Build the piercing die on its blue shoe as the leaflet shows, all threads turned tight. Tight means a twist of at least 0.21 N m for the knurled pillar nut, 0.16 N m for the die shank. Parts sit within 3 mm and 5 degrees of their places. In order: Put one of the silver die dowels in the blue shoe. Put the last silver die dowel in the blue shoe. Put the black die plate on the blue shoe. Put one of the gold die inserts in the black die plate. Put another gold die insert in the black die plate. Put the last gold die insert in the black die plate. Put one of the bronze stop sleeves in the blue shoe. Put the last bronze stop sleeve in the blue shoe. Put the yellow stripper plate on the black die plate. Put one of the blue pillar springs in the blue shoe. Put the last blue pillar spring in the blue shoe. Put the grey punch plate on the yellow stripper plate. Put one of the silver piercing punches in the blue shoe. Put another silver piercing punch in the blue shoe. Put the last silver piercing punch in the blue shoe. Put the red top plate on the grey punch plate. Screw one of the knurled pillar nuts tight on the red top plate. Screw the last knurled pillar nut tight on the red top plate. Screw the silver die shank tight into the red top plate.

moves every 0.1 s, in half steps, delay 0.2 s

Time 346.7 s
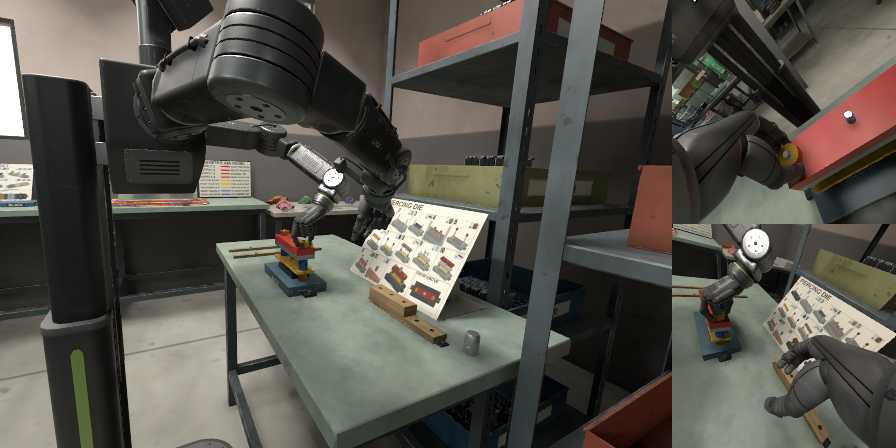C510 R515536423466593517544500590040t512513605i520565606m505566606r492534555l483533550e482477333 L479557481500600500587500550022t520479604i519442605m504446604r492464547l482465543e445480527

hold
Lm501514494
L498498499
hold
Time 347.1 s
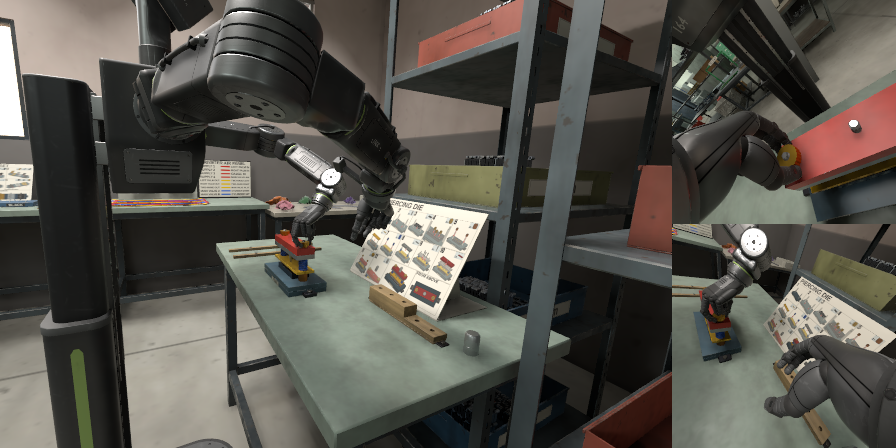C510 R515536423467593517544500590040t512513605i520565606m505566606r492534555l483533550e482477333 L479557482500600499576501565023t514479604i519442605m504444605r492464547l482465543e442481530

hold
hold
R515508494499506496500i500501500m500501500 Lt497481494i499511497m500509497
R536520489496512493500 Lt498495499i500503499m500502499
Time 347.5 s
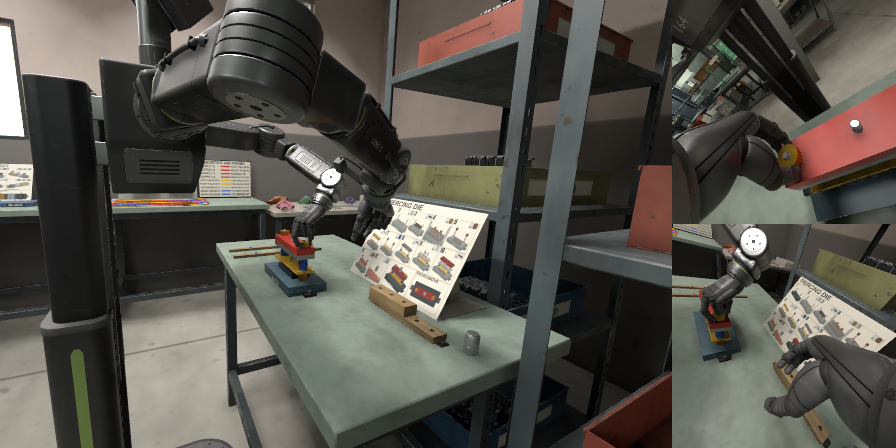C510 R515536423467593517544500590040t512513605i520565606m505566606r492534555l483533550e482477333 L479557482500600499575501566024t514479604i520442605m505444605r492464547l482465543e442481530

R563538480493520489500 Lt500501500i500499500m500499500
R584550475490524486500 Lt500501500i500498500m500498500
R598558471490528484500 Lt499501500i499498500m500498500
R606562469487530483500 L498496500t499502500i500498500m500498500
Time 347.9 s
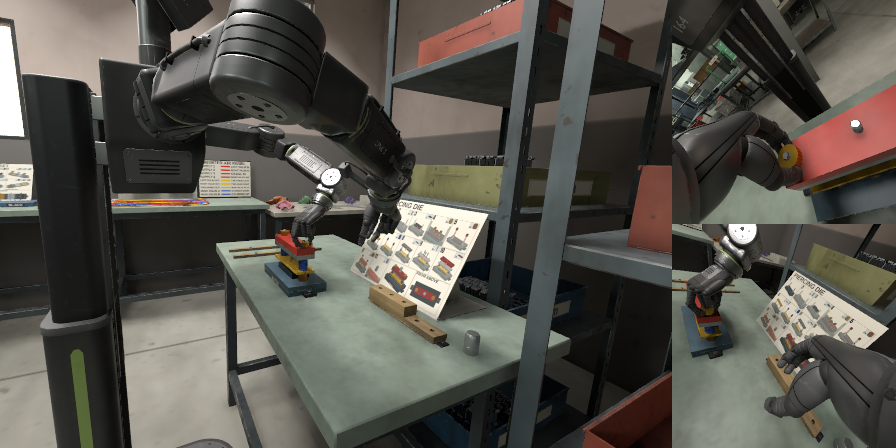C510 R522540421471594517551500586041t512513605i520566606m505566606r492534555l483533550e484477335 L479557482500600499576501565027t515482605i520441605m505443605r492464547l482465543e442481530

R607564467487532483500 L497478503t499506500i500494500m500493500r500500501l500500501
R607564467485532481500 L491460506500496500500t498508500i500492500m500490500r500503503l501503503
R608564469485532481500 L480454519500482500500t498506500i500494500m500492500r500502505l500501503
R608564469485532481500e541526556 L466462535500470500500t499502500i500498500r500501503l501502505e453472553
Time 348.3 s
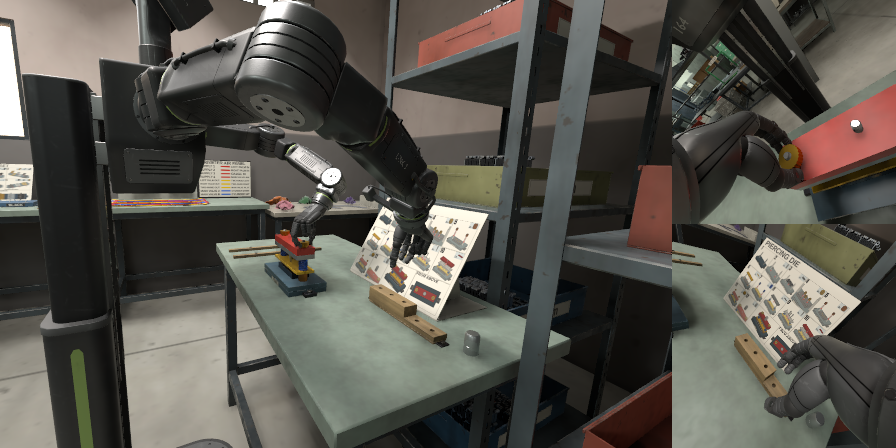C510 R541551415482597514565501576041t512513605i520566606m505566606r492534555l483533550e490478341 L479555482500600499576501565035t514485605i520437605m505439605r492464547l481465543e441480531

R610564468484532484500 L458474548500460500500r500500502e437470563
R608562469484532485500 L453484551500456500500r500499503l501501503
R598558473484530487500 L453490551500454500500
R585552477487526489500 L453492551498454500500r500499503l500500501
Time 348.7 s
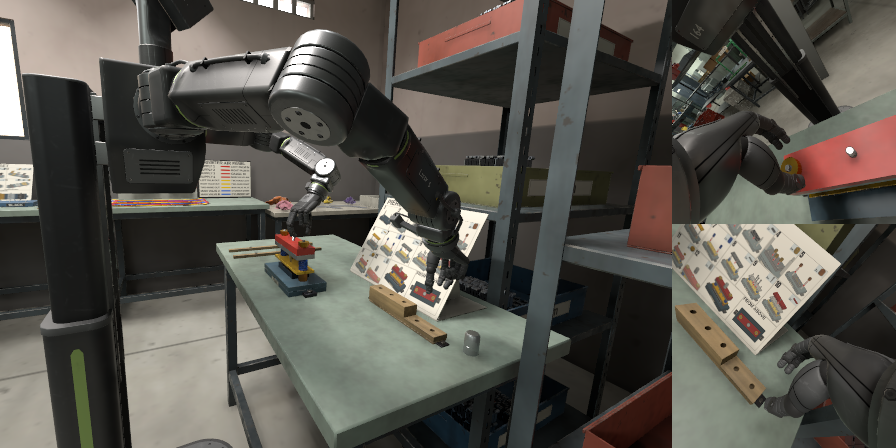C510 R560563409493599508578501562041t512513605i520566606m505566606r492534555l483533550e497482351 L474549488500600500563500577044t513489605i520433605m505432605r492466551l482467548e432475541

R558546484489518490500 L453492551498456500500r500500502l500500501
R533542490 L451490551500456500500e417486548
R513528495 L453490551500456500500l500500501e416484542
L453490551500454502500r500501501e418486535
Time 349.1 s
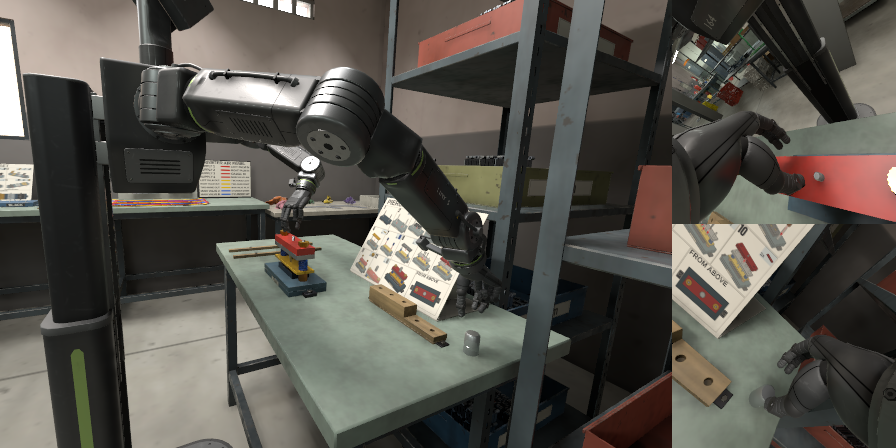C510 R574572405499600501586501551041t512513605i520566606m505566606r492534555l483533550e501487361 L467548497501600499540500592043t513489605i520433605m505432605r492465555l482467549e418473551

R498502500500502498500 L453492551500454502500
L453494551500454502500
L453496551500456500500e402514527
R498498500 L455498550500456500500
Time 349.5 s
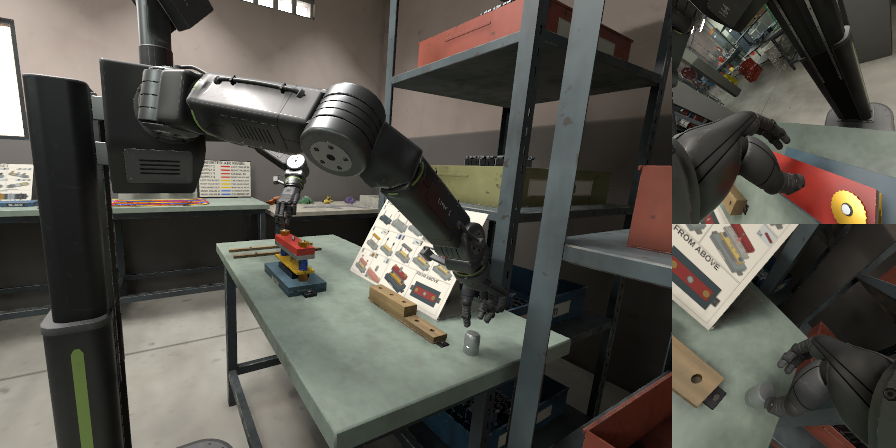C510 R575575405500600500587500550041t512513605i520566606m505566606r492534555l483533550e502489362 L459546506501600500514500599043t513489605i520433605m505432605r492466556l482467550e402471557

L455500550500456500500
L455502550500456500500
L454504548500454500500e400522502
L454506548500454500500
